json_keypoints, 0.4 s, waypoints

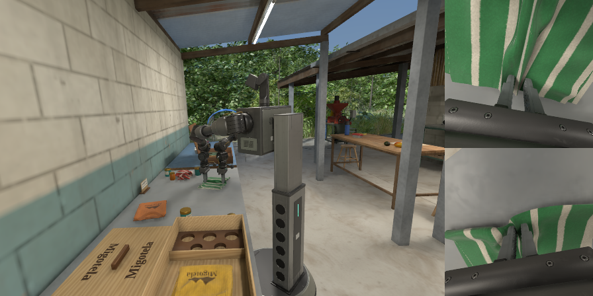R 442 6 17, 1 1 -100, -48 88 0, 10. L 574 78 18, -1 -1 -100, -48 88 0, 18. Base. Camera -690 1132 602, 69 -70 -19, -71 -70 -5
{"right": {"points": [440.7, 4.8, 136.7, 449.0, -7.4, 16.7, 434.3, 19.2, 16.8]}, "left": {"points": [574.6, 78.8, 138.1, 564.5, 94.7, 18.1, 582.9, 61.4, 18.1]}, "base": [0.0, 0.0, 0.000]}

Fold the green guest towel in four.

{"right": {"points": [439.8, 5.6, 133.5, 452.9, -14.7, 13.6, 430.1, 26.6, 13.4]}, "left": {"points": [574.2, 78.2, 135.2, 561.8, 98.4, 15.1, 584.9, 56.5, 15.2]}, "base": [0.1, 0.0, 0.000]}
